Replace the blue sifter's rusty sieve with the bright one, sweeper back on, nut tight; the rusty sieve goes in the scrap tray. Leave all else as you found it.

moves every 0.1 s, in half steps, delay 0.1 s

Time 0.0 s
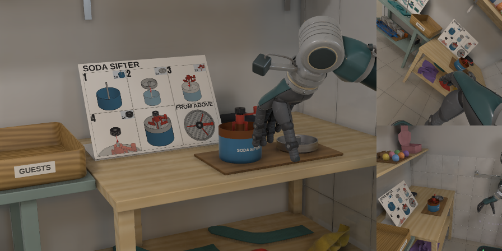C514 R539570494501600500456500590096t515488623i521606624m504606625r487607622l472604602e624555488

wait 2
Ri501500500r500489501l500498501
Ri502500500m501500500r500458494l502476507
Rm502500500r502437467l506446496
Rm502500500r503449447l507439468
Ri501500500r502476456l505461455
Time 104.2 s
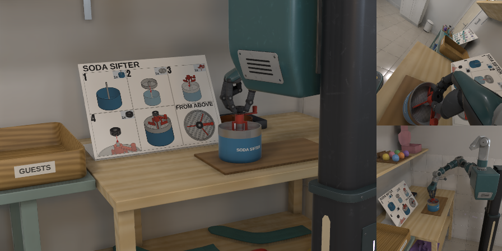C514 R532577625500600499400500496020t516528624i524563626m506564625r490542556l478541551e633507614

R500500496500570498500
R500500496500572500500
R500500498500574498500
R500498498502578500500
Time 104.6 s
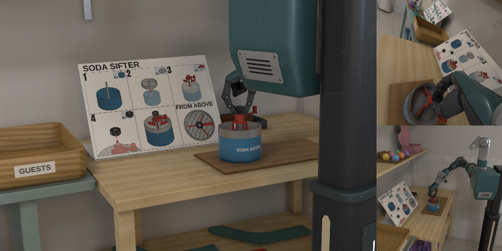C514 R532577626500600499411501545020t516528624i524562626m506563625r490543556l478542551e634508614

R500498498502582498500
R500500498500594498500
R498500498500606498500e410504558
R498500498500614500500t500515496
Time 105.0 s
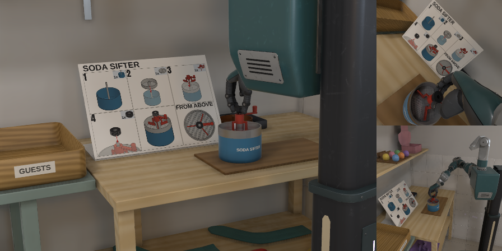C514 R532577626500600499457501590020t516527624i524562626m506563625r490543556l478542551e622509622

R500500498500620498500e372508555
R500500496500622498500
R500500496500620496500e381504531
R500500496500600498500e406484519
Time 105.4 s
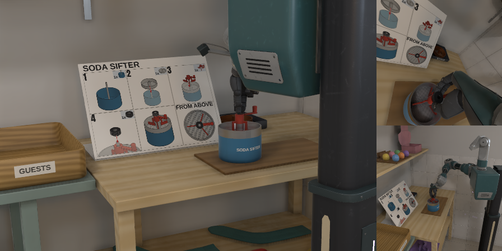C514 R532577626499600500538500592020t514527624i524561626m506563625r490543556l478542551e597512631

R501498494500576498500t502513497i498493498m500494498
R500498496498546498500t501505499i499498499m500497499
R500500496498520498500t501500500i500501500m500500499
R500500496498502500500t500499500m500501500
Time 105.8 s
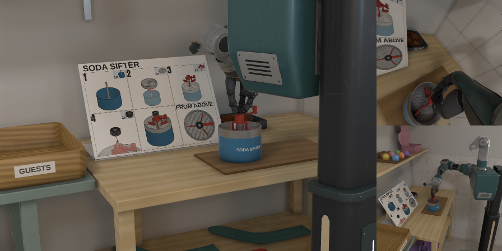C514 R532577626500600500569500572022t514526624i524562626m506564625r490543556l478542551e589510632

R500500496500492500500t500498500i500502500m500502500
R500498496500472500500t500498500i500502500m500502500
R500498496500448500500t500495500i500506500m500505500r500499501l500500501e516430495
R500500498500418500500t501496500i500509500m500507500r500498504l500498504
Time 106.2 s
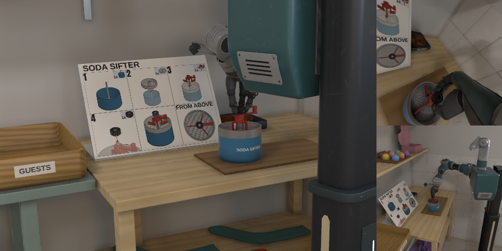C514 R532578626500600500554500584028t514523624i524566626m506567625r490543556l478542551e591506632

R498496498500394500500t501498500i500507500m500505500l500499503
R500500496500380500500i500503500r500499507l500499504
R502498498500378502500m501500500r500499505
R500498498500384502500r500500504l501498504
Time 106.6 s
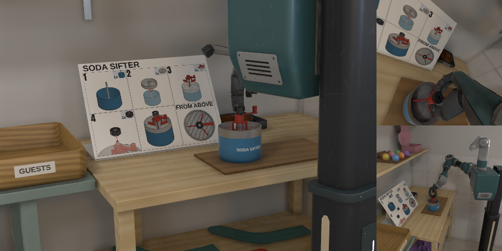C514 R532578626500600499478501598036t515521624i524572626m506572625r490541563l478540555e612502626

R500498496502390502500r500500502
R498498498502400502500r500500502l501499503e592512444
R500498498502412502500
R500498498500420502500
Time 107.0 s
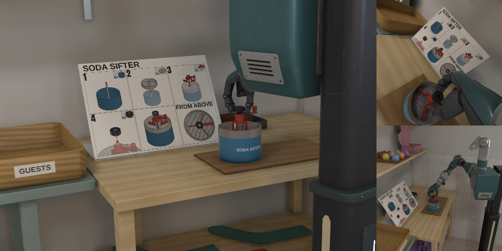C514 R532577625501600500419501559036t515521624i524572626m507572625r490541566l479539559e630504616

R500500498500426502500
R500498500500430502500
R500498500500432502500e504506496
R500498500500432502500e498516504
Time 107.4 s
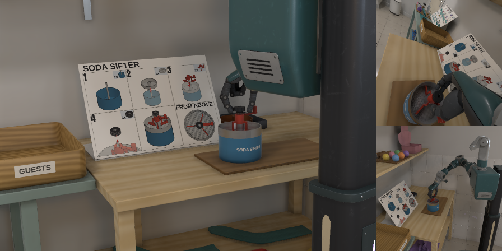C514 R532578625501600500401501512036t515521624i524572626m507572625r490541566l479539559e633505614

R498498498500428502500
R498498496500424500500
R498498496500418500500
R500500496500406500500
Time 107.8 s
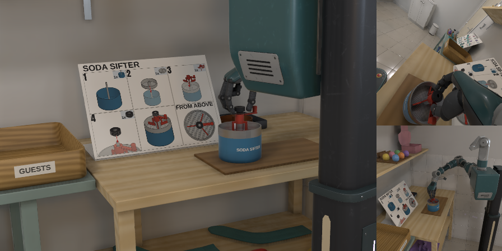C514 R532577626501600500408501460036t515521624i524572626m507572625r490541566l479539559e628506618

R500500496500390500500
R498500496500380500500
R498500496500376500500e397494545
R500498496500378500500
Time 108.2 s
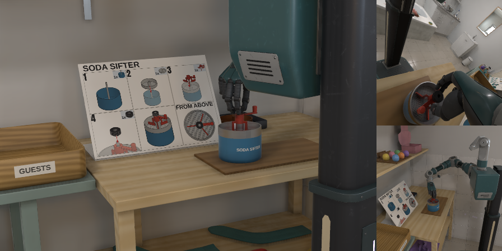C514 R532578625500600500466500406036t515521624i524572626m507572625r490541566l479539559e610506627

R502498498500378500500
R502500498502378498500e401496523
R500500498502376498500
R500498498502376498500e423482509
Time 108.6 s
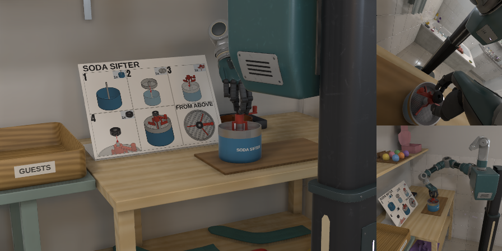C514 R532577625499600499549500413036t515521624i524572626m507572625r490541566l479539559e592505632

R500500496502378498500t500502500i499497500m500499501
R502498498504398498500t500505500i499493500m500496501
R500500498504422498500t500505500m500495500e472492501
R500500500502454498500t500505500i500493500m500494500
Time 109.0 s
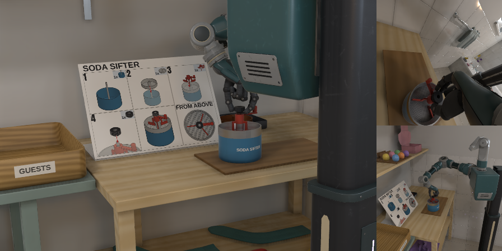C514 R532577625499600500594500467027t515525624i523566626m507568626r490541566l479539559e582502632

R500500498t500504500i500493500m500494500
R500500498500496500500t500499500i500493500m500494500
Rt500503499i500497499m500498499
R500500498502500500500t501511498i499495498m499497498r500500499l500500499
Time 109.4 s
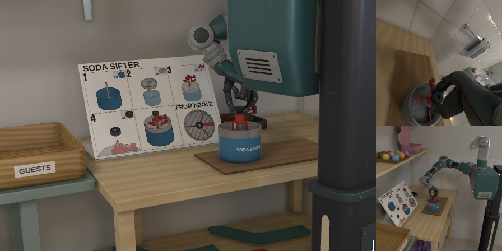C514 R532577625500600499597500476023t515525625i524562627m507564626r490541566l479539559e581502632

R498500498t501518495i499493497m499495497r500500497l501500497
Rt501519495i499491497m499493497
R500498496500502500500t501519495i499490497m500491497r500500497
R500498496500522500500t501518495r500500497l500500498
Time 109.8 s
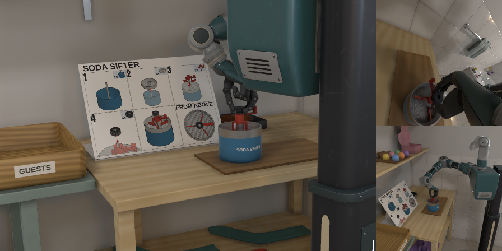C514 R532577625500600500597500475021t515527624i524562626m506564625r490540563l479539556e581502632

R500498496500548500500l500500498
R500500498500580500500r500500497l500501498e528506499
R500500498500604500500r500500497l501501498
R500498498500618500500t502516496m500492497l500501498e559512495
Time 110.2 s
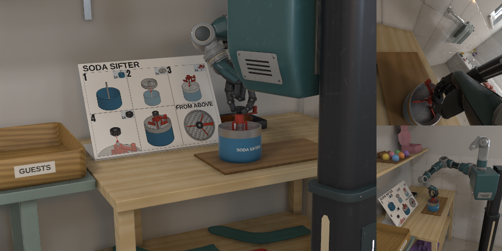C514 R532577625500600500572500431021t514528624i525562626m506564626r491540559l479540554e586504632

R500500498500622500500t503518495m500491496r499501497l500501498
R498500498500622500500e590510484
R498498498500622502500t504518495l500501499
R498498500502622502500r500501499l500501499e601500469
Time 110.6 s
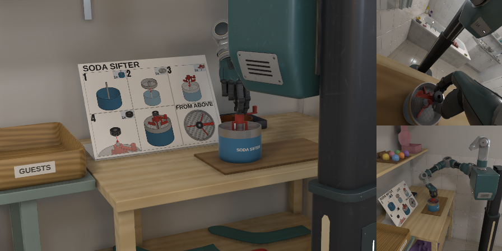C514 R532578625500600500495500400021t514528624i525562626m507565625r490541557l479541552e603506629

R500500500502624500500
R500500500500624500500
R500498500500622502500
R500498500502606502500i497489496r500501499e577500453
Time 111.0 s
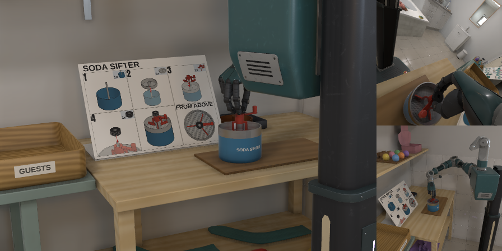C514 R532578625501600499420500440021t515528624i525563626m507565625r490542556l478542551e623507621

R500498500502590502500
R498498498502580502500
R500498498502574500500
R500498498502572500500
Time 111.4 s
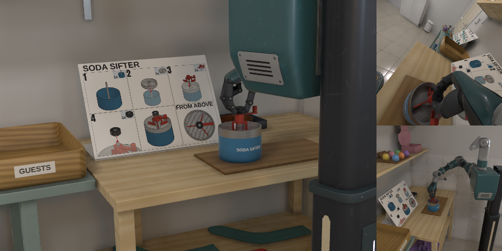C514 R532578625500600499400500495021t516528624i524563626m507565625r490543556l478542551e633507614

R500500498502572500500
R500500498502572500500
R500500498500574498500
R498498498500578500500
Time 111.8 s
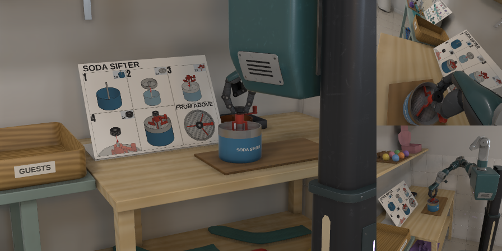C514 R532578626500600500411500545021t516528624i524563626m507565625r490543556l478542551e634508614

R498498498500582500500
R500500498500594500500
R500500500500606498500
R500500498500614498500
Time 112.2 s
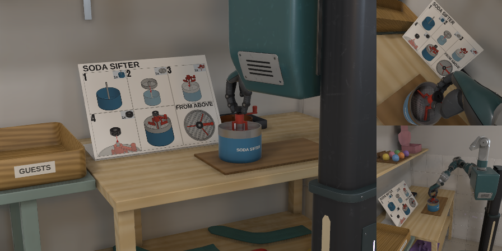C514 R532578626500600499456500590021t516528624i524563626m507564625r490543556l478542551e622509622

R500500498500620498500
R500500498500622498500
R500500498500620498500e385512530
R500500496500602496500
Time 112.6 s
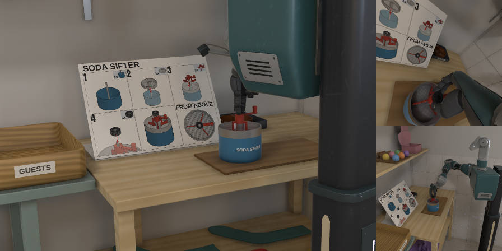C514 R532578626499600500538501592021t515527624i524562625m507564625r490543556l478542551e598512631

R500498496500576496500t502515496i499492498m499493498
R500498496498546498500t501506499i500497499m500497499
R500498496498520500500t500499500i500501500m500500499
R500500496500502500500t500499500m500501500
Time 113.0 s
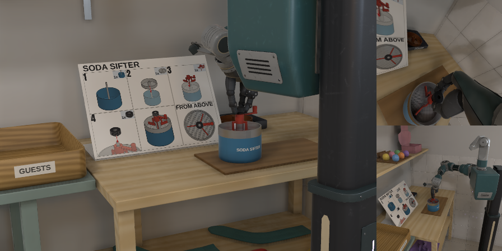C514 R532578626500600500569500572023t515527625i524563626m507565625r490543556l478542551e590514632

R500500496500492500500t501498500i499502500m500501500
R500500498500472500500t501498500i499502500m500502500
R500500498500448500500t500495500i500506500m500505500r500500501l500500501
R500498498500416500500i500508500m500506500r500500503l500499504
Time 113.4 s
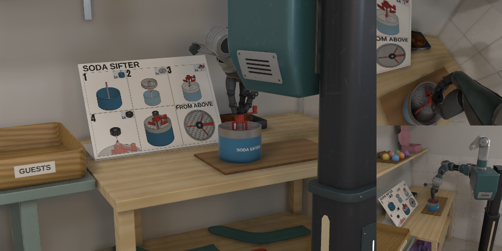C514 R532578626500600500554500584028t516524625i523566626m507568625r490543556l478542551e593513631

R500498498500394500500t500498500i500506500r500497505l500499503
R500498496500382500500r500498506l501498505
R500498496500378502500r500499503l500499503
R500498496500382502500m499500500r500500502l500500503
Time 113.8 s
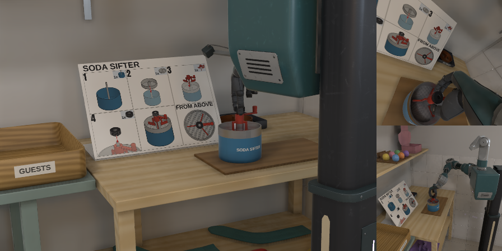C514 R532578626501600499478501598036t515522625i523572626m507572625r490540562l478540556e615511625

R500498496502388502500r500500502l500500502
R498498498502400504500r500499503
R498498498500414504500r500500502
R498498498500422502500r500500502l501500501
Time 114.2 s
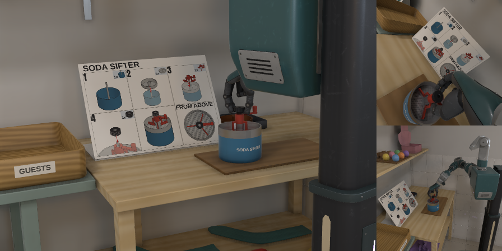C514 R532578626501600500419501559036t515522625i523572626m506572625r490540565l478540558e632510615

R500498498500426502500
R500498500500430502500
R500498500500432502500l500499501
R498498498500432502500
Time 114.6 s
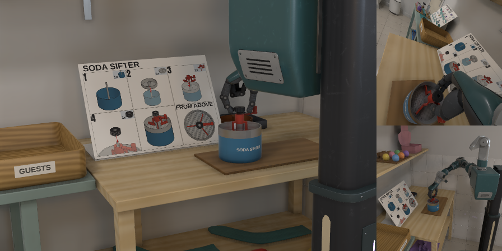C514 R533578626501600500401501513036t515522625i523572626m506572625r490540566l479539559e635509613

R498498498500428502500
R498498498500422500500
R498500496500418500500
R498500496500406500500
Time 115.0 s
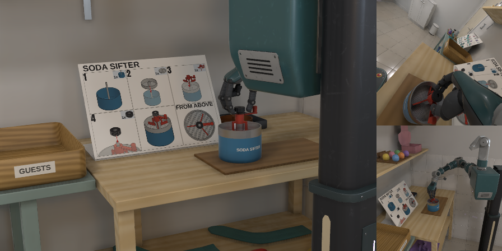C514 R532578626500600500408501460036t515522625i523572626m506572625r490540566l479539560e629510617

R500500496500390500500
R500498496500380500500
R500498496500378500500
R500500496500378500500
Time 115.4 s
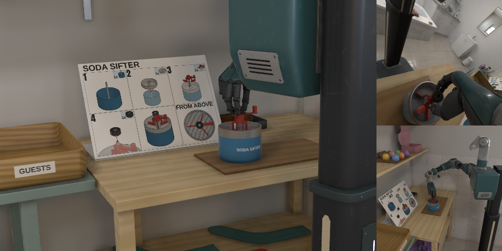C514 R532578626499600500465500406036t515522625i523572626m506572625r490540566l479539560e612512626

R500500496500376498500
R500500498502376498500
R500498498502378498500
R502500498502378498500
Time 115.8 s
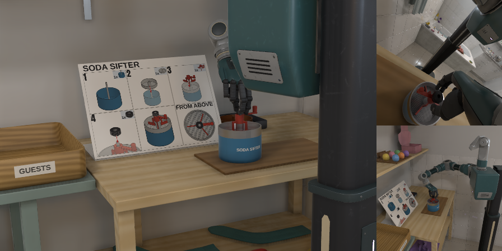C514 R532578625499600499549500413036t515522625i523572626m506572625r490540566l479539560e594514631

R502500498502378498500t500502500i500497500m500498500
R500500498504396498500t500506500i500494500m500495500
R500498498504422498500i500493500m500495500
R500498498502454498500t500505500i500493500m500495500
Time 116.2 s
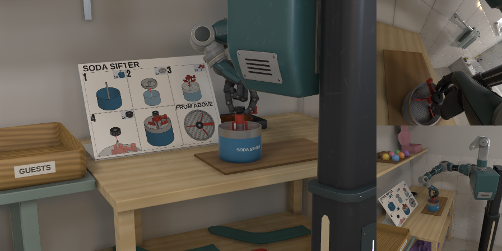C514 R532578625500600499595500467027t516525625i523567626m506568625r490540566l479539560e585514632

Rt499500500i500493500m500495500
R500500498502496500500i500493500m500495500
Ri500498499m500495500
Rt499505499i500496499m500499499
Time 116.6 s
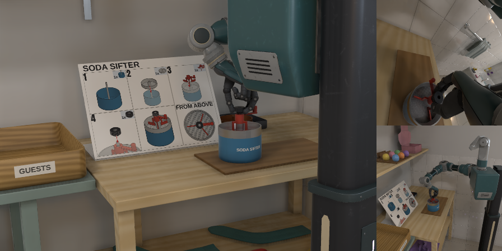C514 R533578626500600500597500476024t516524625i524562626m506564626r490540566l479539560e585513632

Rt501513497i499494498m500497498r500500499l500501498
Rt501519495i499491497m500494497r500500497l501500497
Rt501519495i498489497m500492497l501500497
Rm500491497r500500497l501501497
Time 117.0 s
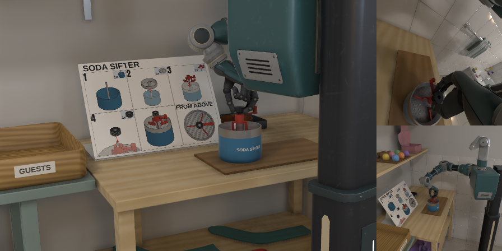C514 R532578626500600500597500475021t516527624i524562626m506564625r490540563l479539557e584513632

R498500496i498489497r500500497l501500497
Ri498489496r500500497l500500498
R498500496r500500497l500500498
hold
Rr500501497l500501498
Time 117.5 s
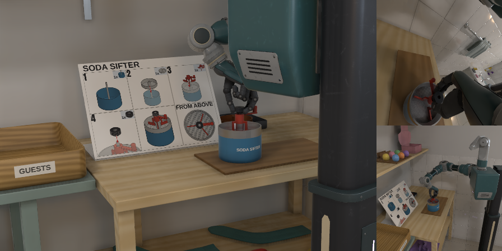C514 R532578626500600500597500475021t516527625i524562626m506563625r491540559l479540554e584513632

R498500496500510500500t502524492i498487495m499489495l500501498e502496500
R498500496500534500500t502526491i498485495m499488495e504478500
R498500496500564500500t503526491r499501499l500501499e510468501
R500498496500594500500l500501499
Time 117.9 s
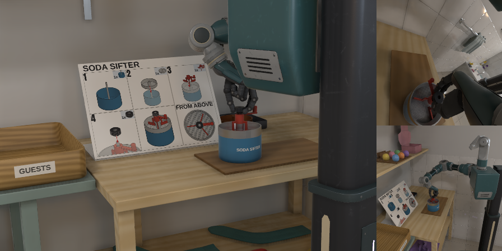C514 R532578626500600500589500454020t516528624i525562626m506563625r490541557l479541552e585510632

R500498496500614500500r499501499
R500500498500622502500e567504492
R498500498500622502500
R498498498500622502500r500502499
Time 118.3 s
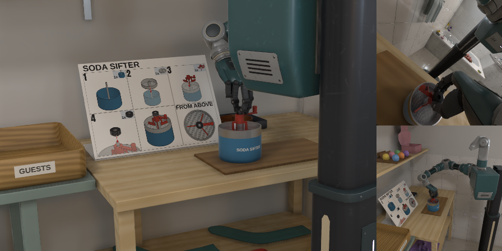C514 R532578625500600500526500403020t516528624i525561626m506563625r490542556l478542551e597510631

R498500500500622500500
R500500500500622500500
R500500500500622502500
R500498500502622502500e601492449
